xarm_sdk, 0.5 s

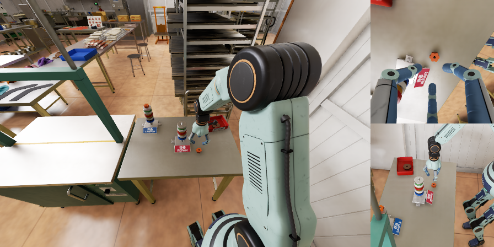R 431 -49 120, 0 0 -100, -88 47 1, 49, tips 0 -32 146, 28 16 147, -28 17 147. Base. Camera 48 182 718, 65 -24 -72, -35 -94 0
arm.set_servo_cartesian([431.2, -48.8, 120.4, 179.7, 0.1, -118.3])
arm.set_gripper_position(295)
arm.move_thumb(0.0, -32.4, 146.4)
arm.move_index(28.3, 16.3, 146.9)
arm.move_middle(-28.3, 16.7, 146.8)
base.move(0.0, 0.0, 0.0)

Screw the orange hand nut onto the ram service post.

arm.set_servo_cartesian([423.8, -53.9, 53.8, 179.5, 0.1, -121.6])
arm.set_gripper_position(300)
arm.move_thumb(0.0, -32.6, 146.4)
arm.move_index(28.2, 16.6, 146.9)
arm.move_middle(-28.6, 16.9, 146.8)
